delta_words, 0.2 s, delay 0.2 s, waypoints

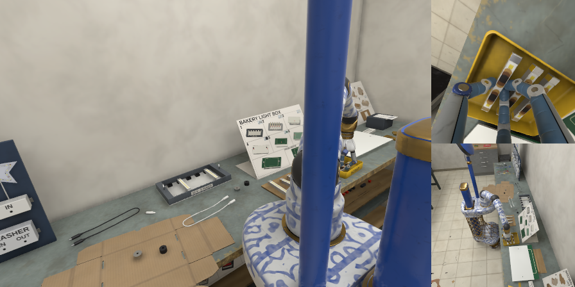R 545 572 1018, 0 100 4, -57 -3 82, 10, tips 0 -22 147, 10 5 145, -4 5 146. Base. Camera 594, -4 36 93, 99 10 0

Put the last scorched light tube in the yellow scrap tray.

R right 0 open 1t500499500i501500500m499500500 B500499500
